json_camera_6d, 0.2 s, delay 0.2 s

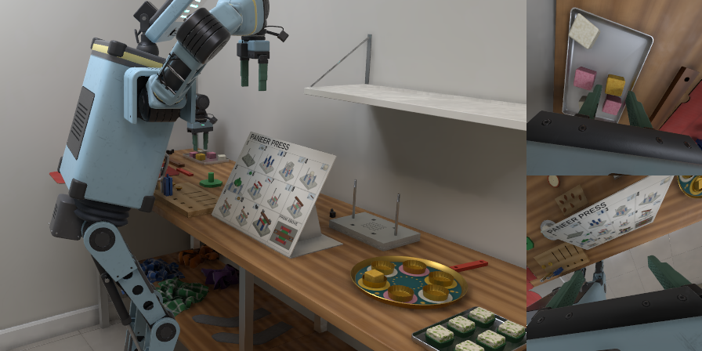R -28 -256 1604, -1 97 26, 42 24 -87, 110. L -285 -127 2597, -1 97 24, -78 15 -61, 42. Base. Camera 603, 2 -97 -25
{"right": {"position": [-0.028, -0.256, 1.604], "rotation": [0.906, -0.097, 0.412, 0.423, 0.238, -0.874], "gripper": 0.110}, "left": {"position": [-0.285, -0.127, 2.597], "rotation": [0.630, 0.195, -0.752, -0.777, 0.147, -0.613], "gripper": 0.042}, "base": [0.000, 0.000, 0.000]}

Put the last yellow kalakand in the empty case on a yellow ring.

{"right": {"position": [-0.028, -0.256, 1.604], "rotation": [0.906, -0.096, 0.412, 0.423, 0.238, -0.874], "gripper": 0.110}, "left": {"position": [-0.284, -0.107, 2.601], "rotation": [0.630, 0.195, -0.752, -0.777, 0.147, -0.613], "gripper": 0.042}, "base": [0.000, 0.000, 0.000]}
